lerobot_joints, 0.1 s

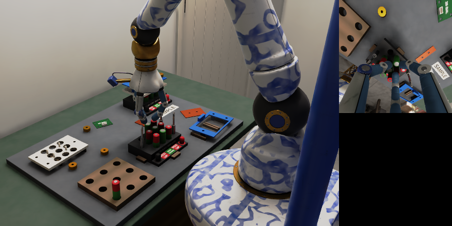R joints -16 20 -22 120 11 42 62, 442 -22 112, 0 0 -100, 26 -96 0, 21, tips 0 -17 145, 15 9 145, -18 10 146. Torso joints 516. Base. Camera -161 666 630, 53 -70 -48, -79 -61 2
{"j1.pos": -15.6, "j2.pos": 20.0, "j3.pos": -21.8, "j4.pos": 120.0, "j5.pos": 11.0, "j6.pos": 42.0, "j7.pos": 61.5, "grip.pos": 15, "thumb_x.pos": 0.0, "thumb_y.pos": -17.1, "thumb_z.pos": 145.1, "index_x.pos": 15.4, "index_y.pos": 8.7, "index_z.pos": 145.4, "middle_x.pos": -17.6, "middle_y.pos": 10.2, "middle_z.pos": 145.8, "t1.pos": 515.9, "forward.pos": 0.0, "left.pos": 0.0, "turn_left.pos": 0.0}

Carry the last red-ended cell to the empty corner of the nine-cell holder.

{"j1.pos": -19.9, "j2.pos": 14.9, "j3.pos": -22.3, "j4.pos": 120.3, "j5.pos": 7.8, "j6.pos": 46.4, "j7.pos": 67.0, "grip.pos": 15, "thumb_x.pos": 0.0, "thumb_y.pos": -18.6, "thumb_z.pos": 146.1, "index_x.pos": 16.3, "index_y.pos": 9.7, "index_z.pos": 146.4, "middle_x.pos": -16.2, "middle_y.pos": 10.0, "middle_z.pos": 146.6, "t1.pos": 515.9, "forward.pos": -0.1, "left.pos": 0.0, "turn_left.pos": 0.0}
